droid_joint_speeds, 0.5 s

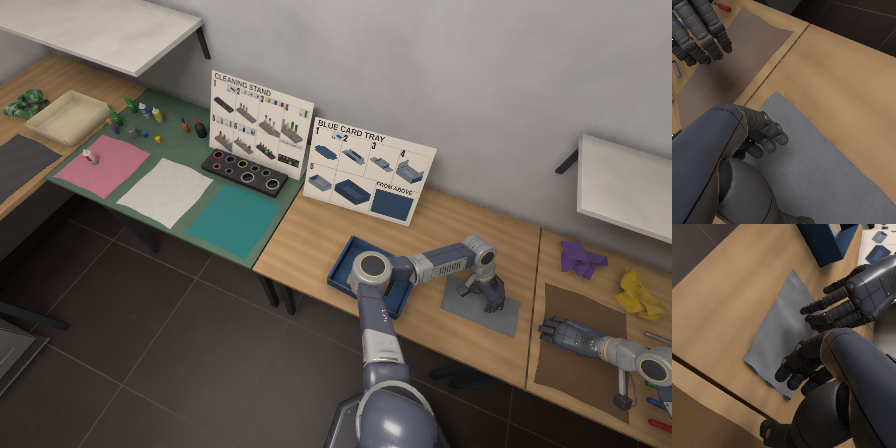R joints 69 78 -87 107 91 -64 -58, 455 -218 115, 30 -15 -94, 10 99 -13, 38, tips 15 20 124, 21 74 125, 4 74 125, -13 74 122, -28 76 109. L joints 20 79 -90 68 107 -67 -65, 508 -4 69, 7 6 -100, 26 96 8, 74, tips 15 -2 124, 21 -91 126, 4 -92 125, -13 -92 122, -27 -93 108. Torso joints 501. Base. Camera 61 334 1004, 48 15 -86, 37 -93 5

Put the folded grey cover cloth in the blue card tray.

[0.14, -0.01, 0.00, 0.16, -0.18, 0.20, 0.62, 0.60, 0.000, 0.000, 0.000, 0.000, 0.000, 0.000, 0.000, 0.000, 0.000, 0.000, 0.000, 0.000, 0.000, 0.000, 0.000, -0.20, -0.05, 0.00, -0.28, 0.06, 0.22, 0.27, 0.12, 0.000, 0.006, 0.000, 0.000, -0.009, 0.000, 0.000, -0.008, 0.000, 0.000, -0.008, 0.000, -0.001, -0.007, -0.004, -0.003, 0.000, 0.000, 0.000]
